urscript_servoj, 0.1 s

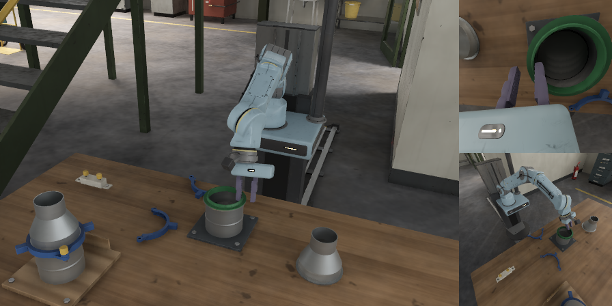R joints -17 58 -18 53 9 54 158, 810 137 110, 42 10 -90, 12 -99 -6, 25. Torso joints 508. Camera 1678 415 706, -83 -30 -46, -35 93 3
servoj([-0.2984, 1.0129, -0.3173, 0.9233, 0.1619, 0.9374, 2.7528])
rq_move(165)
set_torso([0.508])

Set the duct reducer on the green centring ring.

servoj([-0.3000, 1.0005, -0.3255, 0.9028, 0.1518, 0.9693, 2.7503])
